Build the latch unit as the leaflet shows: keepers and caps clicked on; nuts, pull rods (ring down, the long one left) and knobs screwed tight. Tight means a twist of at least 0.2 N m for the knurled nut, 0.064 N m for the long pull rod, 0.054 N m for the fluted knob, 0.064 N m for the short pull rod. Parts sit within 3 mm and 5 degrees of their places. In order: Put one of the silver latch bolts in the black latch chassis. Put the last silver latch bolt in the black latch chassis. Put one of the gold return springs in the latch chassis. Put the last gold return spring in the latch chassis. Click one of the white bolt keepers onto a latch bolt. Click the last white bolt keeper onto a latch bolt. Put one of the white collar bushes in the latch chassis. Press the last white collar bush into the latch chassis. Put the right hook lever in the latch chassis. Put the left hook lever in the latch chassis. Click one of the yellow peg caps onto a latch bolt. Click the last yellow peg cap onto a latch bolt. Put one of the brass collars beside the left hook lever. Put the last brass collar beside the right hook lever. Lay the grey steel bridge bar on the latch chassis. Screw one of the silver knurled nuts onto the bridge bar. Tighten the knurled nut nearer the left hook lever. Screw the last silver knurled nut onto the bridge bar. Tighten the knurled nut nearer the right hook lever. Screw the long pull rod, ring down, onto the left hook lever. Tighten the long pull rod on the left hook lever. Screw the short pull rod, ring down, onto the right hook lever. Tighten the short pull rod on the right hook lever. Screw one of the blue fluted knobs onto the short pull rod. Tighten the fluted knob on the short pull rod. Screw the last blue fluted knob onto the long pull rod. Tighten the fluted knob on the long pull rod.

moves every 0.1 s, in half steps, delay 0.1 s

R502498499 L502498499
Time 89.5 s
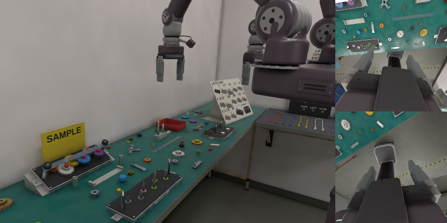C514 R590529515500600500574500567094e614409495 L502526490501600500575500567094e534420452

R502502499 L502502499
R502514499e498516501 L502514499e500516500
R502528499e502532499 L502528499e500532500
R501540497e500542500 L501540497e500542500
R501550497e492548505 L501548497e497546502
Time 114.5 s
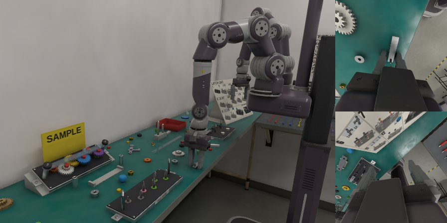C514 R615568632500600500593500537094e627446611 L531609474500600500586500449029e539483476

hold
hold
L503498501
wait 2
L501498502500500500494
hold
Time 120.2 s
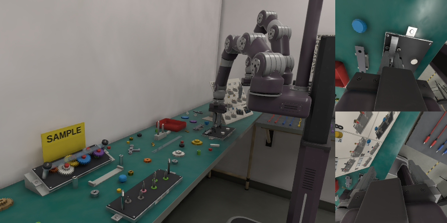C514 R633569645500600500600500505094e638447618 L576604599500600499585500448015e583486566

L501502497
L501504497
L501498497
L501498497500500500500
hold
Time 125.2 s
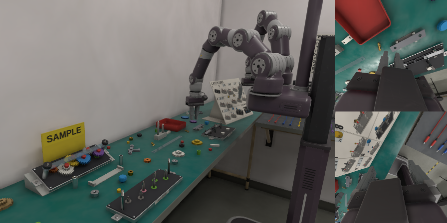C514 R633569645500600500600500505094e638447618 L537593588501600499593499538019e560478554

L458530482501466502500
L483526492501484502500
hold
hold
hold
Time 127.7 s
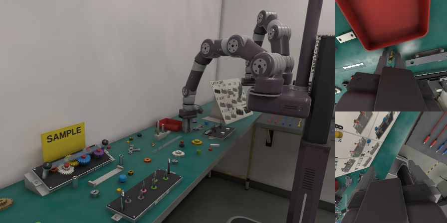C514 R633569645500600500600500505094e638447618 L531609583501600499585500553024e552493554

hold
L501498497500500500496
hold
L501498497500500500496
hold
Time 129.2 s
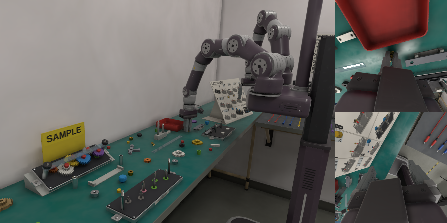C514 R633569645500600500600500505094e638447618 L531609583500600499585500553010e552492554

L501450497
L508438497499506498500
L544440498499540498500
L584448501500578500500
L608460501500596500500
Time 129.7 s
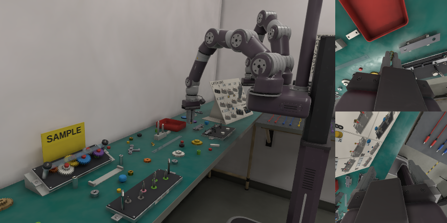C514 R633569645500600500600500505094e638447618 L537595583500600499594500535010e556481552

L617472500499600498500
L614490500499598498500
L605506501499592498500
L567532500499558498500
L525552498
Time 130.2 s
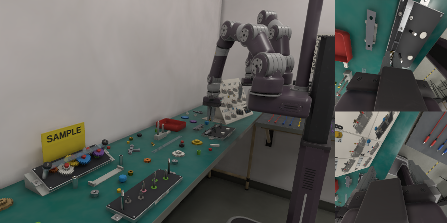C514 R633569645500600500600500505094e638447618 L565592584499600499587500451010e574471555

L503548498501504497500
L501532497
L502516496
hold
hold
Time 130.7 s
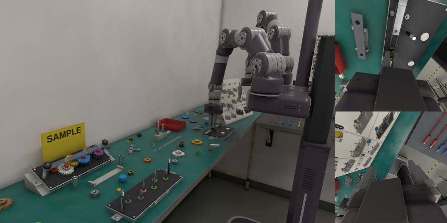C514 R633569645500600500600500505094e638447618 L566601583501600499585499448010e575479559

hold
hold
L499502498
L499506498
L499506498
L501504497
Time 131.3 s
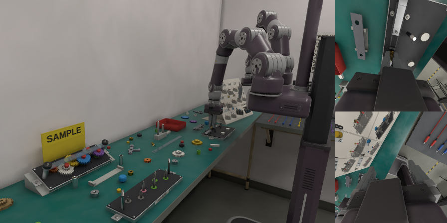C514 R633569645500600500600500505094e638447618 L566602584501600499585499448010e575480559

L501504497
L501504497
L501504497
hold
L501502497
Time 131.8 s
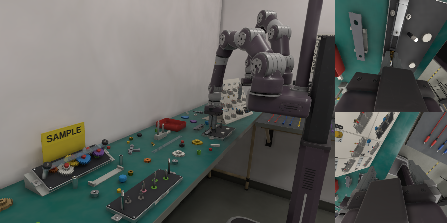C514 R633569645500600500600500505094e638447618 L566604584501600499585499448010e574482560

L501502497
L501502497
L501502497
L501502497
hold
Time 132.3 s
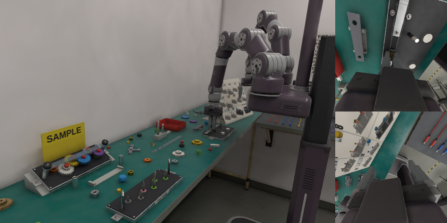C514 R633569645500600500600500505094e638447618 L566605583501600499585499448010e574482560

hold
L502498499501500502514
hold
hold
hold
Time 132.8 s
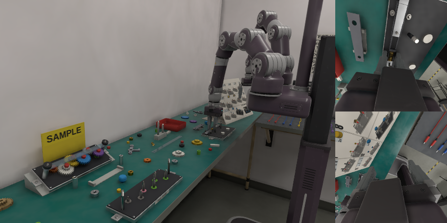C514 R633569645500600500600500505094e638447618 L566605584500600499585500448024e575483560

L499496498
L499482498
L501462497
L501442497
L496432493500498500500
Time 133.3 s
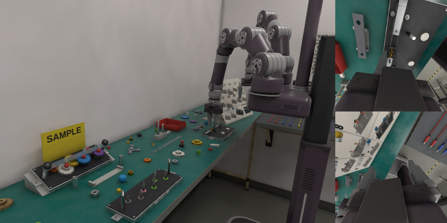C514 R633569645500600500600500505094e638447618 L566599584500600500585500448024e575479559

L462444475499488498500
L426464452499478498500
L408486438500472500500
L403498434498470501500
L400504434498470501500
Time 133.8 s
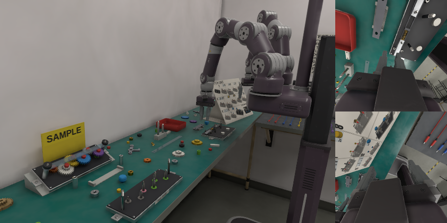C514 R633569645500600500600500505094e638447618 L551589574501600500593499463024e567469549

L400504434498472501500
L402504433498472501500
L400506434499472503500
L400506434499470503500
L400504434498470501500
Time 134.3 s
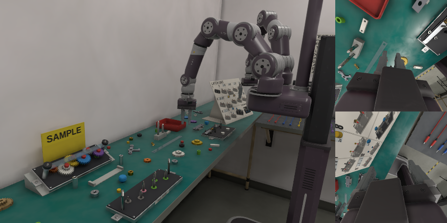C514 R633569645500600500600500505094e638447618 L524591557501600500599499488024e549471538

L400504434498472501500
L400506434499472503500
L402506433499472503500
L403508434499472503500
L413514442498474501500
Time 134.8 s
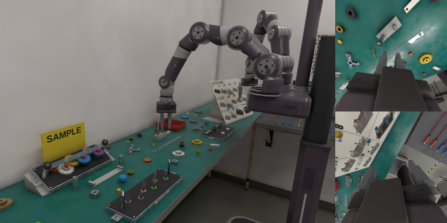C514 R633569645500600500600500505094e638447618 L497592540501600500599499515024e535478524

L428520451498478501500
L456524469499484503500
L481526486
L495516496
hold
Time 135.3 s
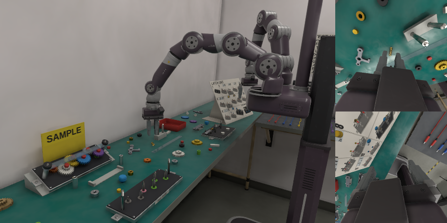C514 R633569645500600500600500505094e638447618 L484598532501600500596499529024e527488517

hold
hold
L506518487500496500500
L508538478500492500500
L505542482
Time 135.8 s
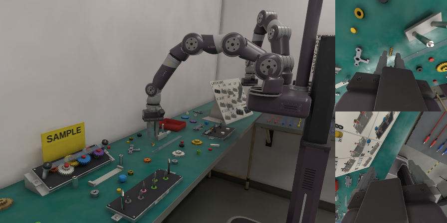C514 R633569645500600500600500505094e638447618 L484600531501600500595500530024e526489517

L502534492
L502526499
L500518500
hold
hold
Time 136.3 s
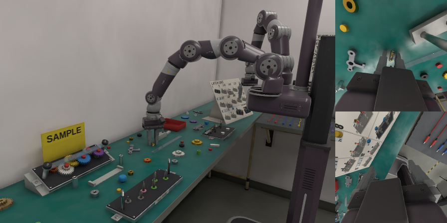C514 R633569645500600500600500505094e638447618 L484609529501600499595500532024e525497516

hold
hold
L502500499500500500496
hold
L502498499500500500496
hold
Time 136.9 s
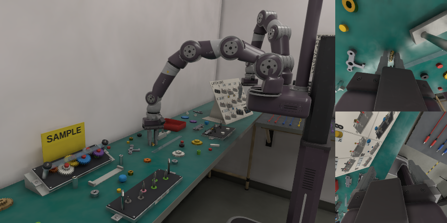C514 R633569645500600500600500505094e638447618 L484609529501600499595500532020e525497516

L502498499500500500496
hold
L502498499500500500497
hold
L502498499500500500497
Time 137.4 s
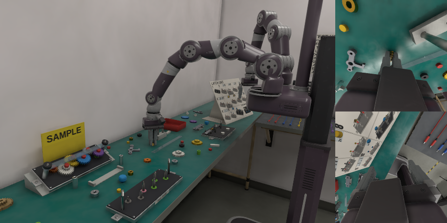C514 R633569645500600500600500505094e638447618 L484609529501600499595500532010e525497517

hold
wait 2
L501456497
L507418503501502502500
L539420527501512502500
L578448554502524499500
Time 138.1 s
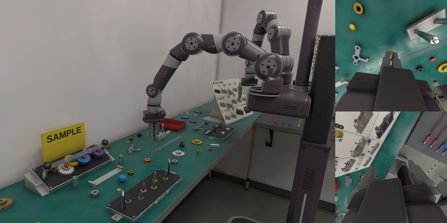C514 R633569645500600500600500505094e638447618 L486599530500600500595501531010e526489516

L598470570499528498500
L603484574499528498500
L603488574501530497500
L604490573501530497500
L606490572501530497500
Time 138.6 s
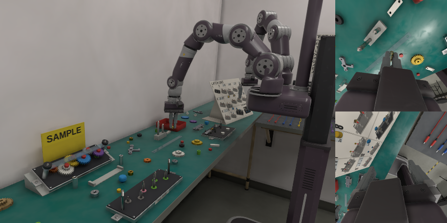C514 R633569645500600500600500505094e638447618 L511592549500600499600500505010e539475529

L606490575502530499500
L606490575502530499500
Re499500498 L607492574501528497500e561486558
L606490575501528497500
L604490573501530497500
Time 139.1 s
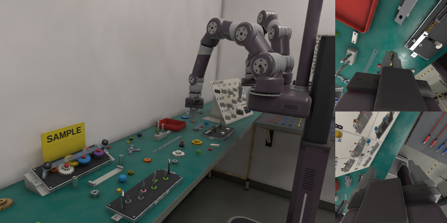C514 R633569645500600500600500505094e638448618 L540590569499600499598500478010e556470544

L604492573501530497500
L604494573502530499500
L602504570502530499500
L592518562502526496500
L557540537502516496500
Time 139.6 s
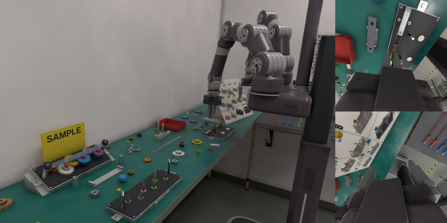C514 R633569645500600500600500505094e638448618 L567590589499600499588500452010e576471556

L520556513
L503548501502502499500
L500530496
L502514496
hold
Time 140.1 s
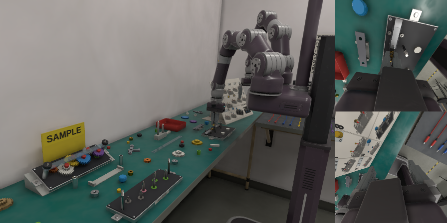C514 R633569645500600500600500505094e638447618 L571601592500600499585499448010e579481562

hold
hold
hold
L499502498
L500506500
L500506500
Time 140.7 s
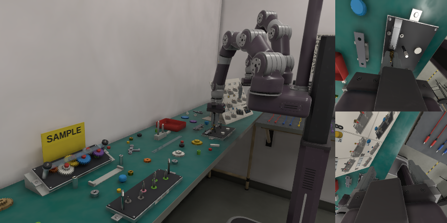C514 R633569645500600500600500505094e638448618 L571602592500600499585499448010e579482562

L501504497
L501504497
L501504497
L501502497
L501502497
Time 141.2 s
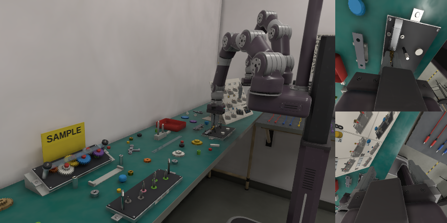C514 R633569645500600500600500505094e638448618 L571603592500600499585499448010e579483563

L502502499
L500502500
L501502497
L501504497
L501502497
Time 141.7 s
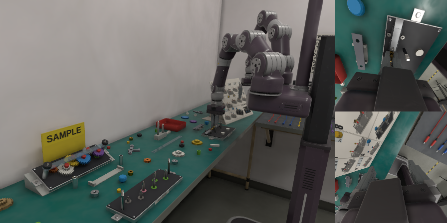C514 R633569645500600500600500505094e638448618 L571605592500600499585499448010e579484563

hold
hold
L501498497500500500516
hold
hold
hold
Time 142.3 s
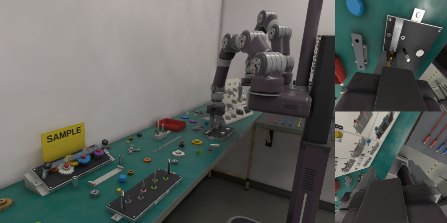C514 R633569645500600500600500505094e638448618 L571605592500600499585499448026e579485563

L501490497
L501474497
L501452497
L502434499
L474436493
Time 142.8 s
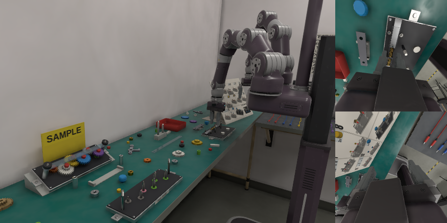C514 R633569645500600500600500505094e638448618 L571598592500600499585500448026e579480562

L426454481
L390478474
L378496470
L373506470500502500500
L372508468
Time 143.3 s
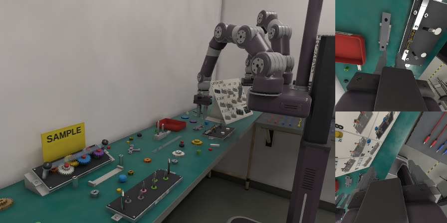C514 R633569645500600500600500505094e638448618 L548590587501600500585499448026e567474555

L374508467
L374506467
L379510468
L388518470499502503500
L415524479
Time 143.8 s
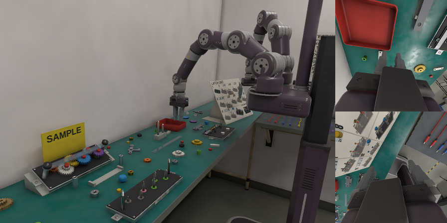C514 R633569645500600500600500505094e638447618 L514593580502600500585498447026e547482547

L452530488
L481526493
hold
L501502497
hold
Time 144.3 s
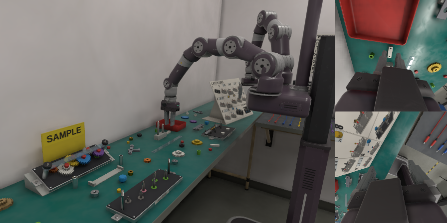C514 R633569645500600500600500505094e639447618 L505598577501600499584499446026e541492545

hold
L493518490501496502500
L488536482501492502500
L490540485500492500500
L496534493
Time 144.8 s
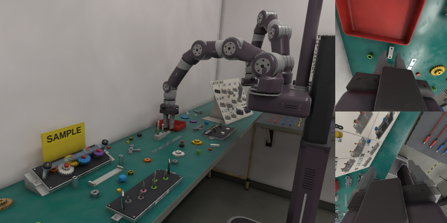C514 R633569645500600500600500505094e638448618 L503604575500600500586499449026e540495544

L501528497
L502520496
L501508497
hold
hold
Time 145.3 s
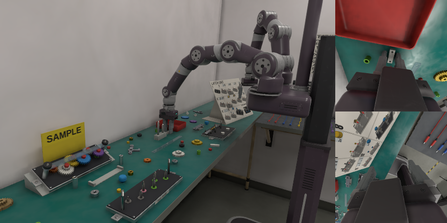C514 R633569645500600500600500505094e639448618 L503609575501600499587499450026e539501544

L502498499500500500494
hold
hold
L501498497500500500494
hold
L501498497500500500495
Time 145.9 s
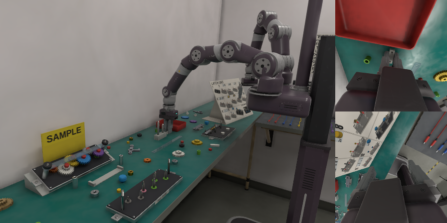C514 R633569645500600500600500505094e639448618 L503609575501600499587499450014e539501544

hold
L501498497503500501495
L501496497
L501484497500500500500
L500468500
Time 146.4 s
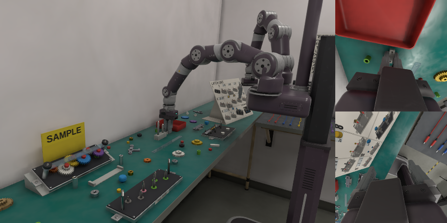C514 R633569645500600500600500505094e639448618 L503609575500600500587500450013e539500544

L500450500
L509440499500496500500
L548442515500472500500
L588454533499446498500
L613470541499434498500
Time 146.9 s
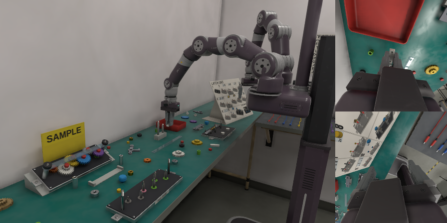C514 R633569645500600500600500505094e639448618 L507597577499600500591501458013e542488544

L622482545501430497500
L622486545501430497500
L622488545501432497500
L622488545501432497500
L622488545502430499500
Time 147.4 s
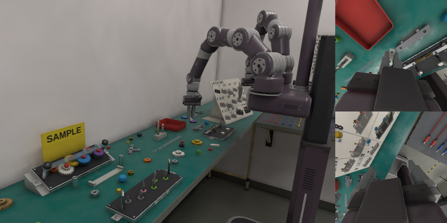C514 R633569645500600500600500505094e638448618 L539591589499600499598501520013e561478554

L624490544501430497500
L624492544501430497500
L618502543501432497500
L603516538502438499500
L565532523502462499500
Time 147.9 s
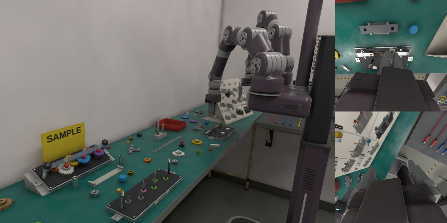C514 R633569645500600500600500505094e638447618 L571590601499600499566501575013e581476561

L525542505502486499500
L503536498
L499522498
L501510497
hold
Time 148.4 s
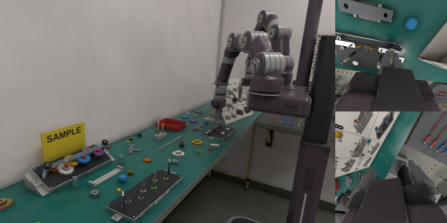C514 R633569645500600500600500505094e638447618 L578598604500600499552501585013e585484565

hold
hold
L501500497
L501504497
L501508497
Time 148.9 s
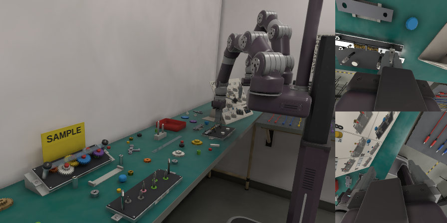C514 R633569645500600500600500505094e638447618 L579599604500600499552501585013e585484565

L501510497
L501510497
L501508497
L499504498
L501504497
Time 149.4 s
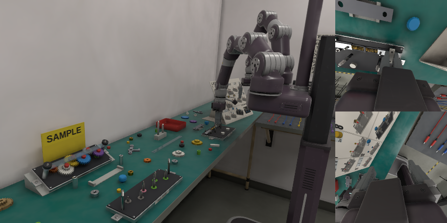C514 R633569645500600500600500505094e638447618 L579602604500600499552501585013e585487566

L501504497
L501504497
L501502497
L501502497
L501502497
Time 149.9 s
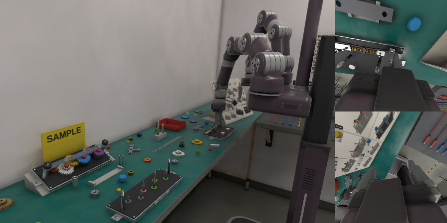C514 R633569645500600500600500505094e638447618 L579603604500600499552501585013e585488566

L501502497
hold
L499496498
hold
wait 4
L499498498500500500515
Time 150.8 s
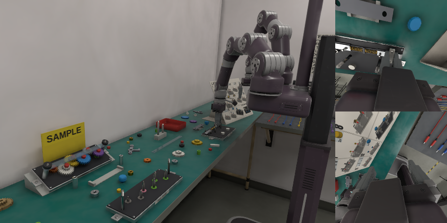C514 R633569645500600500600500505094e638447618 L579603604500600499552501585013e585488566

L499498498500500500511
L501498497
hold
R513494494500504500500 L502492499
R538482485500516500500 L501478497
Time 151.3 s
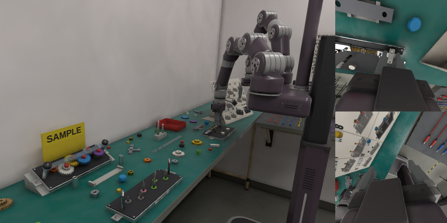C514 R633569645500600500600500505094e638447618 L578603604500600499552501585024e585488566

R566476474500530500500 L502462496
R591486465500538500500 L502444496
R596500464502540499500 L491438482
R571514473502530499500 L466450444500498500500
R540518484499520498500 L446468409500496500500
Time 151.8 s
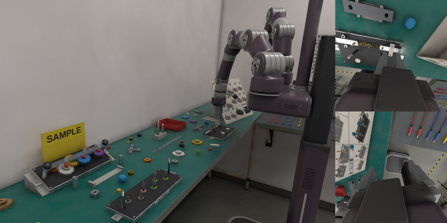C514 R651566639499600500598501479094e650444613 L578592603500600500552500585024e585478563

R515510490 L436486394500494500500
L433496389497494499500
L432498387497494499500
L432500387498496501500
L433500386498496501500
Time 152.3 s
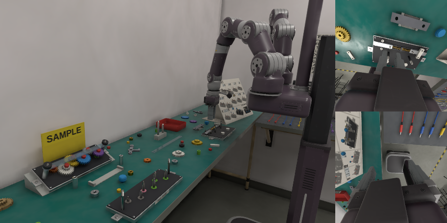C514 R656569637500600500596500471094e653446614 L561588576501600500548500588024e572467550

L433500386498496501500
L433500386498494501500
R501498497 L434500388
L438500397498496501500
L447500411498496501500
